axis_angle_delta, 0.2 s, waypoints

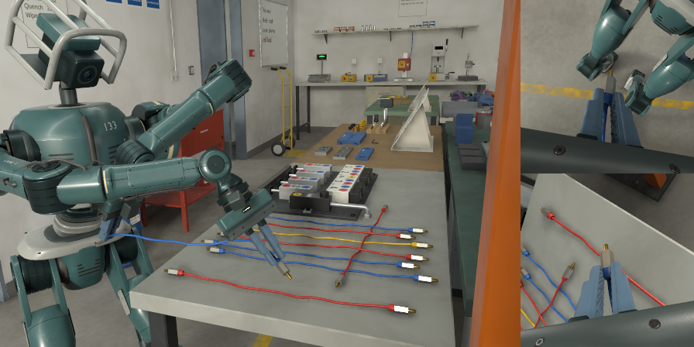R 606 174 93, 50 28 -82, -19 -89 -42, 10. L 247 -21 87, -42 -23 -88, -42 91 -3, 10. Base. Camera 1206 -334 469, -76 60 -26, 63 78 -3

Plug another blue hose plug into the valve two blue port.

right position: -1.4 -0.9 3.2; rotation: 0.36 0.66 -0.66 29.4; gripper: 0.0
left position: 6.5 6.5 4.9; rotation: 0.10 -0.87 -0.48 24.0; gripper: 0.0
base: 0.0 0.0 0.0
